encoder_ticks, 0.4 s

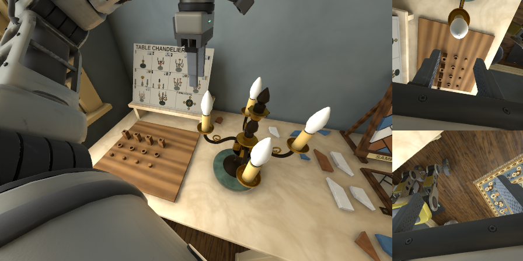R joints 24 116 14 109 129 -115 26, 251 -390 440, 0 0 -100, 0 -100 0, 110. L joints 124 55 -92 107 -64 109 -14, 374 243 382, 1 0 -100, -94 -35 -1, 51. Torso joints 472. Base. Head 36 44. Camera 107 48 509, 58 43 -69, 59 -80 0
2319,3365,2207,3292,3517,739,2346,110,3458,2677,1004,3262,1324,3284,1887,51,472,0,0,2048,2463,2545

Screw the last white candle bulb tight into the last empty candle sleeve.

2320,3363,2205,3294,3515,739,2346,110,3494,2841,992,3337,1313,3338,1808,51,473,0,0,2048,2462,2545
